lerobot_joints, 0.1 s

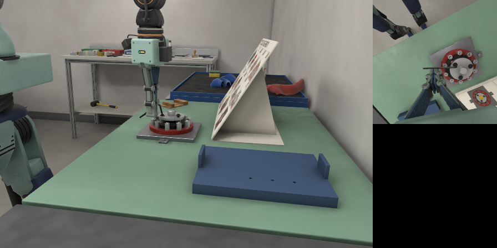R joints -31 30 -19 124 20 28 8, 412 99 935, 1 0 -100, 20 98 0, 0. Torso joints 438. Base. Camera 623 -681 1137, -14 95 -29, 99 15 2
{"j1.pos": -31.2, "j2.pos": 30.3, "j3.pos": -19.0, "j4.pos": 124.1, "j5.pos": 20.4, "j6.pos": 28.2, "j7.pos": 7.9, "grip.pos": 0, "t1.pos": 437.5, "forward.pos": 0.0, "left.pos": 0.0, "turn_left.pos": 0.0}

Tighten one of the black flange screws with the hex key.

{"j1.pos": -39.7, "j2.pos": 27.7, "j3.pos": -19.4, "j4.pos": 129.5, "j5.pos": 20.1, "j6.pos": 25.8, "j7.pos": 15.4, "grip.pos": 0, "t1.pos": 437.5, "forward.pos": 0.0, "left.pos": 0.0, "turn_left.pos": 0.0}
